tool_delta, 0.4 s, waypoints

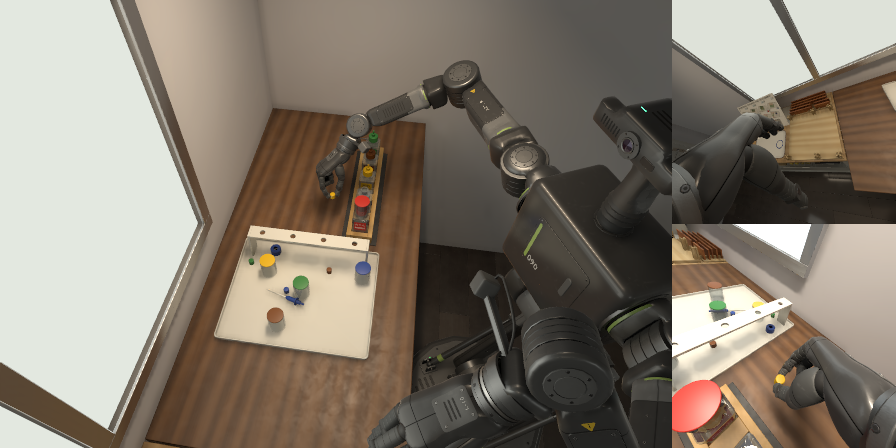R -11 1030 919, 9 94 -33, -97 0 -26, 3, tips 15 34 124, 16 60 125, 6 45 63, -10 43 56, -22 42 51. L 104 594 140, 0 100 0, 96 0 28, 96, tips 15 12 123, 21 -106 124, 4 -106 125, -13 -107 122, -28 -104 102. Base. Camera 1154, 0 79 61, 100 0 0

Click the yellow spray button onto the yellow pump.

R468417457513500464497t502512496i502489496r500500500l500500500 L500500500 B500500500
